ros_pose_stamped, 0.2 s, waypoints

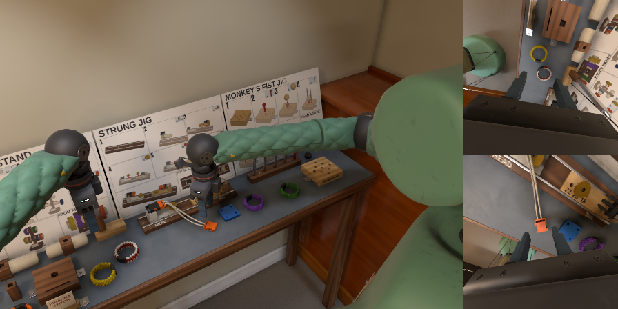R 711 -97 83, 0 1 -100, 53 -85 0, 43. L 761 213 202, 0 0 -100, 98 -18 0, 54. Camera 25 376 871, 62 -52 -58, -65 -76 -2
right_pose: {position: {x: 0.7109, y: -0.0974, z: 0.0830}, orientation: {x: -0.961, y: -0.277, z: -0.002, w: 0.002}}
right_gripper: {position: 0.0434}
left_pose: {position: {x: 0.7612, y: 0.2127, z: 0.2024}, orientation: {x: -0.767, y: -0.642, z: 0.002, w: 0.001}}
left_gripper: {position: 0.0543}

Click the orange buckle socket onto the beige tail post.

right_pose: {position: {x: 0.7106, y: -0.0973, z: 0.0667}, orientation: {x: -0.961, y: -0.277, z: -0.002, w: 0.002}}
left_pose: {position: {x: 0.7614, y: 0.2127, z: 0.2023}, orientation: {x: -0.766, y: -0.642, z: 0.003, w: 0.001}}
